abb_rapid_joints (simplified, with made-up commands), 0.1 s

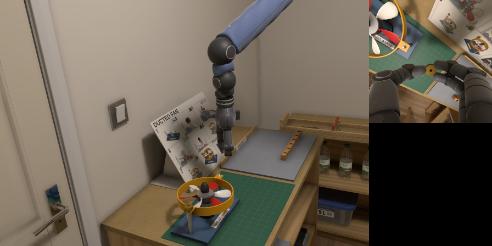R joints 97 38 -123 103 -63 -5 -142, 744 -261 156, 5 -6 -100, 44 -90 7, 14, tips 0 -21 158, 15 16 160, -15 16 160. Torso joints 940. Base. Camera 359 820 705, 42 -84 -35, -91 -41 -10
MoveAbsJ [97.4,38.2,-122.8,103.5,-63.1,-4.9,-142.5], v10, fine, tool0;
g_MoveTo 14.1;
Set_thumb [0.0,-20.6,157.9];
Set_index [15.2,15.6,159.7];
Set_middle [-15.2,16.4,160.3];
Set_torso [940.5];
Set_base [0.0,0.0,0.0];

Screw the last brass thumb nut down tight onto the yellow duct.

MoveAbsJ [98.4,34.9,-124.5,105.0,-59.9,-5.2,-157.0], v300, fine, tool0;
g_MoveTo 0.3;
Set_thumb [0.0,-14.6,155.4];
Set_index [15.2,9.7,156.7];
Set_middle [-15.2,9.0,156.6];
Set_torso [938.3];
